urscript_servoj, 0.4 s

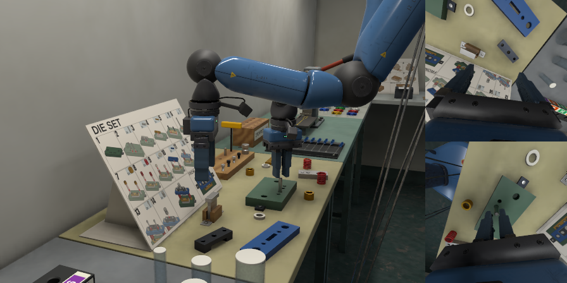R joints -40 7 88 0 -95 107, 387 39 83, 0 0 -100, 92 39 0, 17. L joints 7 22 81 0 -103 -7, 565 271 162, 0 0 -100, 0 100 0, 94. Torso joints 807. Base. Camera 440 1158 450, 12 -96 -25, -99 -12 0
servoj([-0.6949, 0.1183, 1.5400, -0.0039, -1.6602, 1.8594]) # right
rq_move(208) # right
servoj([0.1145, 0.3851, 1.4181, -0.0002, -1.8033, -0.1145]) # left
rq_move(0) # left
set_torso([0.807])
set_base([0.000, 0.000, 0.0000])

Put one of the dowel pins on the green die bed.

servoj([-0.6926, 0.1187, 1.5391, -0.0039, -1.6593, 1.8571]) # right
rq_move(254) # right
set_base([0.000, 0.000, -0.0002])
